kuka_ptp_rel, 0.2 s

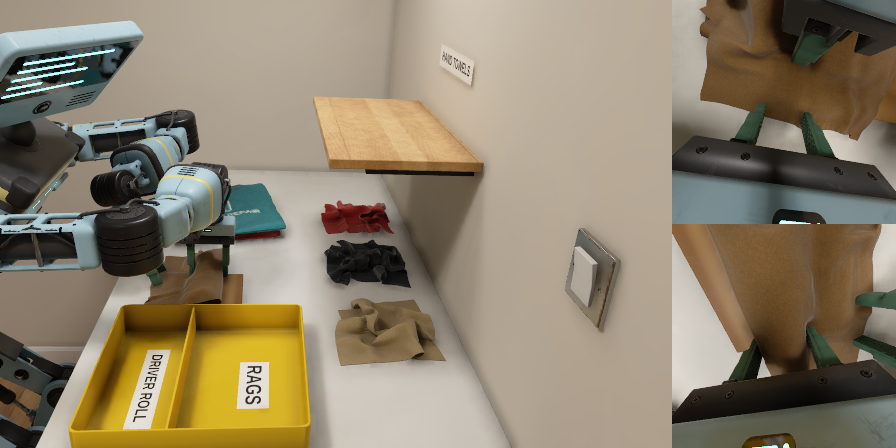R joints 130 12 -92 90 95 -89 -12, 507 0 24, -2 0 -100, -100 0 2, 59. L joints 132 13 -96 126 74 -91 114, 399 3 16, 35 1 -94, 1 -100 0, 50. Torso joints 274. Base. Camera 627 -1196 661, 12 91 -40, 99 -10 5

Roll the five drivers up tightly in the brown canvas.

R: PTP_REL {A1 0.00, A2 -0.01, A3 0.01, A4 -0.06, A5 0.01, A6 -0.02, A7 -0.05}
R: GRIP(58.1)
L: GRIP(50.1)
